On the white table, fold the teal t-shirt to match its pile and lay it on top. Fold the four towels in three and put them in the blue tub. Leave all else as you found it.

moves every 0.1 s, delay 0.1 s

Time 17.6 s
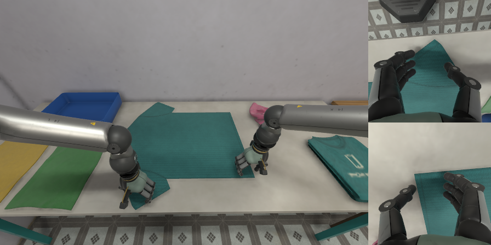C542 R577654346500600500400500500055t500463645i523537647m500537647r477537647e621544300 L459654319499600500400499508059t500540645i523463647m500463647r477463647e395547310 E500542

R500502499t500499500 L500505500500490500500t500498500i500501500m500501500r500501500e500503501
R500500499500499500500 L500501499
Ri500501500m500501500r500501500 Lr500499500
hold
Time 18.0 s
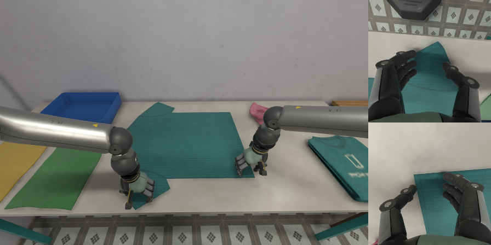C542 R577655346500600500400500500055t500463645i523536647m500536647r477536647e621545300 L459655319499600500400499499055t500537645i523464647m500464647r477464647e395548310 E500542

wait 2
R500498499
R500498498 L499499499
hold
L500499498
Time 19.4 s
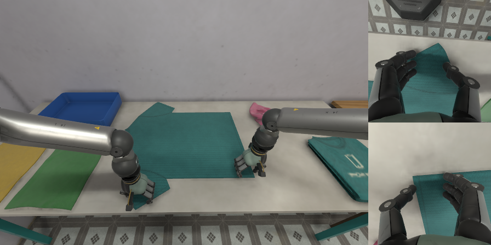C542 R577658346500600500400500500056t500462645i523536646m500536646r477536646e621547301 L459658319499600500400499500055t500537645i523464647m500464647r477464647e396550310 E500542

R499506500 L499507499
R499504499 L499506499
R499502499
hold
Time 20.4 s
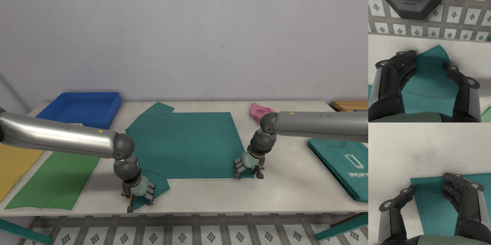C542 R577662346500600500400500500056t500463645i523536646m500536646r477536646e620549302 L459662319499600500400499500055t500537645i523464647m500464647r477464647e396552311 E500542

hold
R500501500 L499502499
R500503500 L500503499
hold
hold
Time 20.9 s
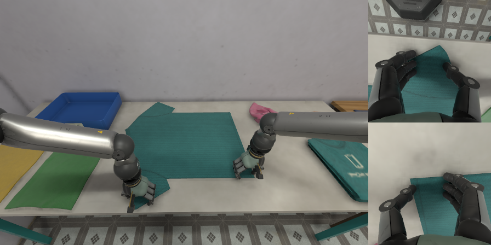C542 R577662347500600500400500500056t500462645i523536646m500536646r477536646e620549303 L459662319500600500400500500055t500537645i523464647m500465646r477465646e396553311 E500542

Rt500502500i500498500m500498500r500498500 Lt500498500i500502500m500501500r500501500
Rt500504500 L499502499t500496500
Rt500511499i500494500m500494500r500494500 Lt500490499i500505500m500504500r500504500
R500502499t500518497i500491499m500491499r500491499 Lt500485497i500507499m500508499r500508499
Rt500522495i500489498m500488498r500488498 Lt500484496i500509498m500510499r500510499
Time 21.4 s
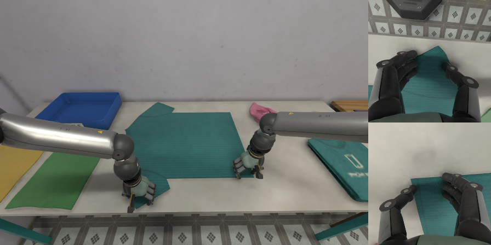C542 R577662347500600500400500499045t500469644i523531646m500532646r477532646e620549303 L459662319500600500400500500046t500530644i523468647m500467646r477467646e396553311 E500542

Rt500519495i500489498m500488498r500488498 Lt500485496i500509498m500510499r500510499
Rt500509498i500493499m500492499r500492499 Lt500493499i500506500r500507500
Rt500501501i500496500m500495500r500495500 Lt500499501m500504501
Rt500497503i500499501m500498501r500498501 Lt500502502i500501501m500501501r500502501
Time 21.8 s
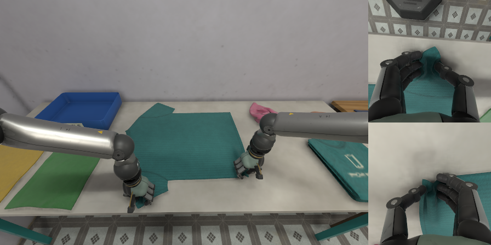C542 R576663347499600500400499499020t500484641i523521645m500522645r477523645e620549303 L459662319500600500400500500025t500519642i523476646m500477645r477475645e396553311 E500542

Rt500492503i500503501m500502501r500502501 Lt500506502i500498501m500498501r500499501
Rt500488503i500506501m500505501r500505501 Lt500509502i500495501m500495501r500497501
Rt500487502i500507501m500507501r500506501 Lt500510502r500496501
Rt500488503r500506502 Lm500494501r500496501
Rt500490502m500506502r500506502 Lt500506501i500498500m500494501r500495501
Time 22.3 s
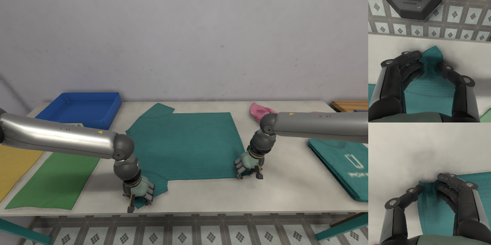C542 R577662347500600500400500500034t500474644i523527646m500526646r477526645e620549303 L459662319500600500400500500035t500527644i523473647m500474646r477474646e396553311 E500542

Rt500492501m500505501 Lt500505501
Rt500494501m500504501r500504501 Lm500495501r500496501
Rt500500501m500501500r500501500 Lt500499500i500501500m500499501r500499501
Rt500509498i500496499m500496499r500496499 Lt500491498i500505499m500504500r500504500
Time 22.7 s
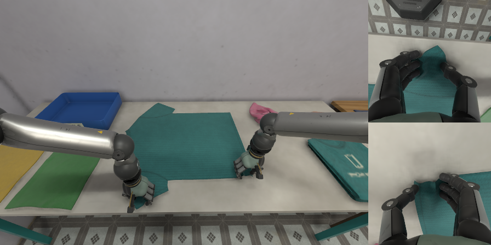C542 R577662347500600500400500500044t500467645i523528646m500530647r477529646e620549303 L459662319500600500400500500042t500531645i523471647m500471646r477471646e396553311 E500542

Rt500518495i500492498m500491498r500491498 L500502499500500500500t500484496i500509498m500508499r500508499
Rt500526491i500488497m500487497r500487497 Lt500480494i500510498m500510498r500510498
Rt500519494 Lt500486497
Rt500510497i500493499m500493499r500492499 L498501499t500494499m500505500r500505500
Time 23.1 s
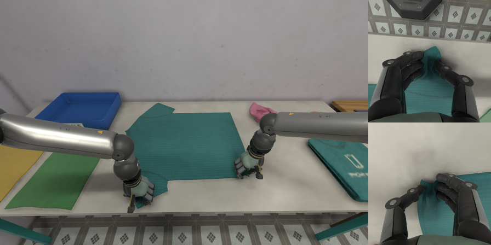C542 R576663347499600500400499499014t500488639i523519644m500520644r477519644e620549302 L459662319500600500400500500017t500515641i523481645m500480645r477479645e396553311 E500542

Rt500500502i500497501m500496501r500496501 Lt500501502i500502501m500502501
Rt500497503i500499501m500498501r500498501 Lt500503502
Rt500494503i500502501m500500501r500500501 Lt500505502i500500501m500499501
Rt500490505i500504502m500502502r500503502 Lt500507503i500498501m500498501r500499501
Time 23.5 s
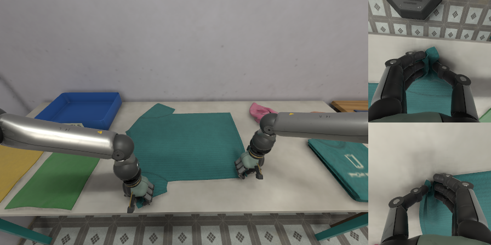C542 R576662347499600500400499499012t500487641i523516645m500518645r477517645e620549303 L459662319500600500400500500016t500515642i523482646m500482645r477480646e396553311 E500542

Lm500499501r500501501
Rt500495503i500502501 Lt500503502i500500501r500500501
R500501499t500498501 Lt500500501i500502500m500501501r500503501
Rt500507497i500496499m500497499r500497499 Lt500497499r500501500
Rt500514494i500493498m500493498r500494498 Lt500488496i500506498m500505499r500506499
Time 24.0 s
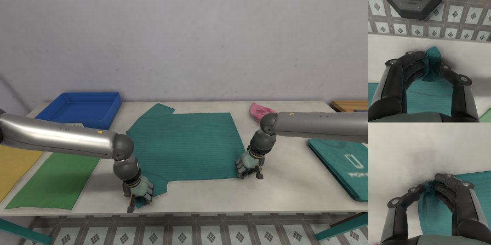C542 R577662347499600500400499500020t500480645i523519646m500518646r477518646e620549302 L459662319500600500400500500020t500519644i523482647m500482646r477480646e396553311 E500542

Rt500520491i500490497m500490497r500490497 Lt500480492i500510497m500510497r500510497
Rt500519492i500490497m500489497r500489497 Lt500478490i500512496m500512496r500513496
Rt500514494i500492498m500490497r500491498 Lt500483492i500510497m500510497r500512496
Rt500511495i500494498m500489497r500493498 Lt500488494i500508497m500510497r500510497
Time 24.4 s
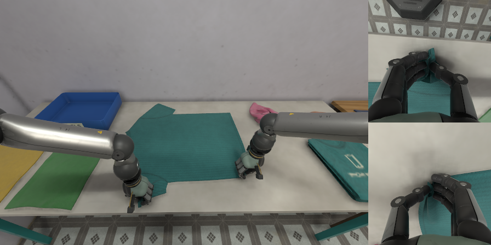C542 R577663347499600500400499499002t500495639i523509643m500515645r477510644e620549302 L459663319500600500400500500000t500505639i523491644m500487645r477487644e396553311 E500542

Rt500511495i500495499m500488497r500493498 Li500506498
Ri500496499m500487496r500493498 Lt500488494m500511496r500507498
R500500499t500511495 L499500499i500505499m500512496r500507498
Rt500512494i500498500m500486496r500493498
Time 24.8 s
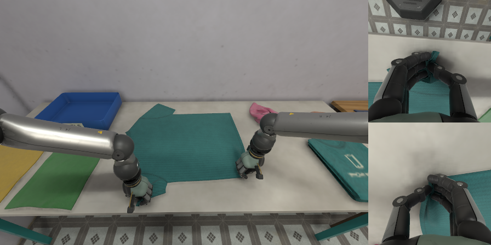C542 R577662347499600500400499500001t500496640i523504642m500515646r477508644e620549302 L459662319500600500400500500000t500504640i523494643m500486645r477490644e396553311 E500542

Lt500487493i500505498
Ri500498500r500493497 Li500506498m500513496r500507498
Rt500513493m500485495r500493497
Rr500492497
Lt500486493m500514495r500508497
Ri500499500m500484495 Li500506498
Rt500514493
hold
Lt500485492i500506497m500515495
R500501499i500499500m500483494r500492497 L499500499r500508497
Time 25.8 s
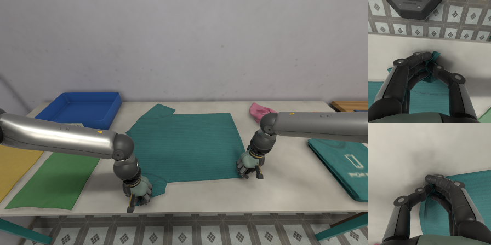C542 R577662347499600500400499500001t500496641i523501642m500515647r477506644e620549302 L459662319500600500400500500000t500504641i523495644m500486646r477492644e396553311 E500542

R500499500499500500500t500514492 L500496501
R500496500498500500500 L500491504499500500500i500506497e504490502
R500493501t500515492i500499500m500482494 L500487506498500500500t500485491i500506497m500516494e502489501
R500491502498501499500r500492497 L499485507498500500500e502492500
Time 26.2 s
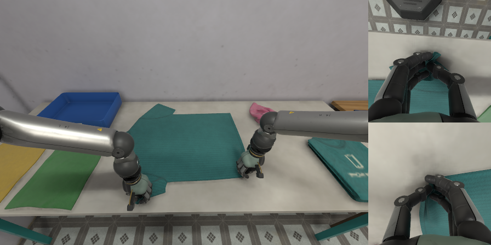C542 R577661347499600498400499499001t500497641i523500642m500516647r477505644e619548302 L459659321500600499400500500000t500503641i523496643m500486647r477494644e396550310 E500542

R500491502 L499484508i500506498e502491500
R499490503498500500500i500498500m500480493r500495498 L500483511499499500500
R499490504t500512493m500478492r500497499 L500483511498500500500
R499490505498500500500 L500481513498500500500m500517494r500506498
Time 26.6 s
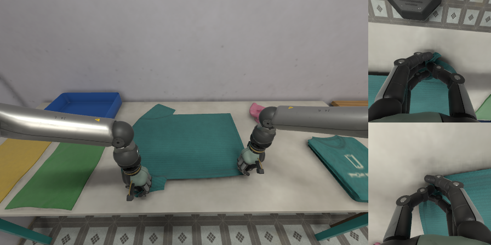C542 R577657349500600495400500500000t500502639i523498642m500518649r477498642e618546304 L459652325500600496400500500000t500503641i523497644m500486647r477495643e396546310 E500542

R500490505498500500500 L500481514498500500500
R500489506498500500500i500498499m500477491r500499500 L500481515t500485491i500506497
R500489507498500500500 L500481516499500500500
R499489507498500500500r500499500 L499481517498499501500
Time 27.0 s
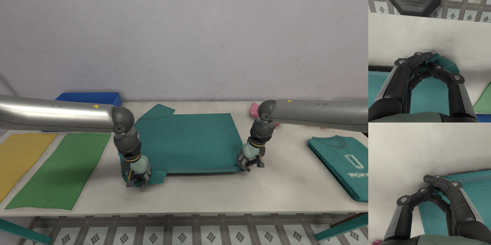C542 R577653351499600492400499500000t500503639i523497641m500518649r477496641e616545305 L459644332500600494400500500000t500503641i523498643m500486647r477496644e397541310 E500542

R499490507498500499500 L500481518
R499490508498500499500t500511494 L500481519498500500500i500505498
R499490509498500500500 L500482519e509488503
R500491510498500500500 L500483519499500500500e514483504
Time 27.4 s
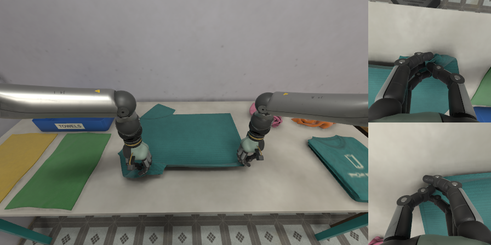C542 R576649355500599489400500500000t500503639i523496641m500518649r477496641e612543308 L459636341500600491400500500000t500503641i523498643m500486647r477496644e401536311 E500542

R500492509m500476491r500499500 L500484520499500500500r500505498e516482504
R500492509498500500500t500511493i500499500m500475491e486495508 L500484521498500500500e516486505
R500493509 L499486520e516492506
R499493510498499500500 L499488521499500500500t500484491
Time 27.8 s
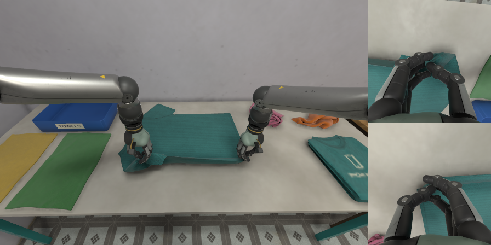C542 R576646360499599486400500500000t500503639i523496641m500518650r477495641e607541310 L459630350500599488400500500000t500503641i523498643m500486647r477497644e407530313 E500542

R499495509498499499500t500511493i500499500m500475490r500499500 L499490520499500500500
R499495509498500499500 L500490519499500500500
R500496508 L500492519499500500500i500506498m500518493
R500497508498500500500t500511493 L500494519499500500500
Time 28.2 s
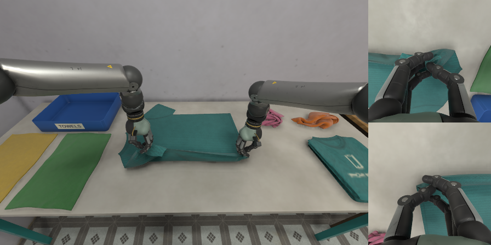C542 R576644364500599483400500500000t500504639i523495641m500518650r477494641e602541313 L459626359500599486400500500000t500503641i523498644m500486648r477497644e413529315 E500542

R500498507 L499496517499500500500
R499498507498500500500 L499498515498500500500i500506497
R499499506 L499499514m500519493r500506498
R499499505499500500500 L500499512499500500500
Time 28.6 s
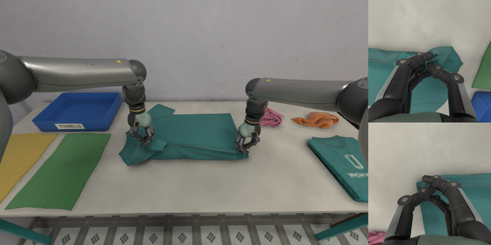C542 R576644368500598480400500500000t500504639i523495641m500518650r477494641e596542316 L459625366500599484400500500000t500503641i523499644m500486648r477497644e421530318 E500542

R500499502 L499499506
Lt500483490
Lr500505497
Li500506497
